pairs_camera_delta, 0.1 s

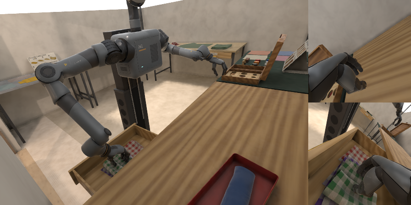R -192 318 838, 10 88 46, 68 -40 61, 34, tips 17 21 123, 26 72 125, 6 73 124, -15 73 121. L 506 -223 1180, 29 89 36, -84 6 53, 28, tips 17 -25 124, 26 -69 125, 6 -69 125, -15 -69 121. Base. Camera 1379, -11 -88 -47

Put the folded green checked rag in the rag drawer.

R: position x=+0 y=+2 z=+1 rotation rx=-0.2 ry=+0.0 rz=+0.0 grip=+1 thumb thumb_x=+0 thumb_y=+0 thumb_z=+0 index index_x=+0 index_y=+0 index_z=+0 middle middle_x=+0 middle_y=+0 middle_z=+0 ring ring_x=+0 ring_y=+0 ring_z=+0 | L: position x=+0 y=+0 z=+0 grip=+1 thumb thumb_x=+0 thumb_y=+0 thumb_z=+0 index index_x=+0 index_y=+0 index_z=+0 middle middle_x=+0 middle_y=+0 middle_z=+0 ring ring_x=+0 ring_y=+0 ring_z=+0 | base forward=+0 left=+0 turn_left=+0.0
